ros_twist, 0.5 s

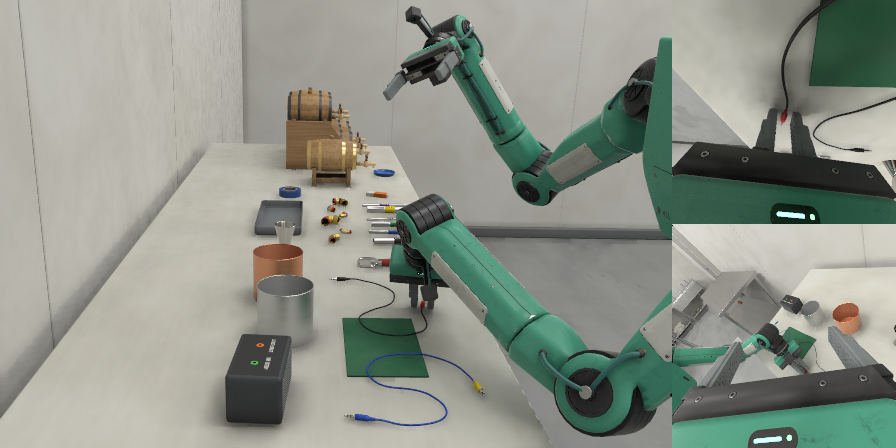R 483 -401 1232, 46 80 -39, 70 -59 -39, 110. L 471 -226 867, -11 -50 -86, 98 -22 1, 18. Camera 669 927 1360, -3 -96 -29, -100 3 2

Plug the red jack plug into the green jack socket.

right_twist: {linear: {x: 0.000, y: -0.001, z: 0.000}, angular: {x: 0.00, y: 0.00, z: 0.00}}
right_gripper: {position: 0.110}
left_twist: {linear: {x: 0.001, y: -0.003, z: -0.003}, angular: {x: 0.00, y: 0.00, z: 0.00}}
left_gripper: {position: 0.018}
